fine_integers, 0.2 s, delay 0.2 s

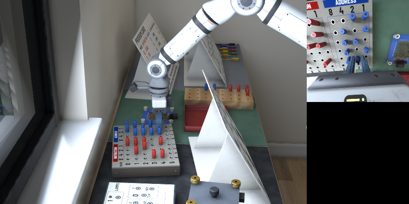R 661 -179 66, 0 0 -100, 3 -100 0, 18. Base. Camera 703 1344 880, -1 -90 -43, -100 2 0
66059,-17945,6618,-31384,-409,-58,1766,0,0,0

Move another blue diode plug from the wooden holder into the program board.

66015,-17964,9396,-31385,-408,-70,1766,-5,-1,0
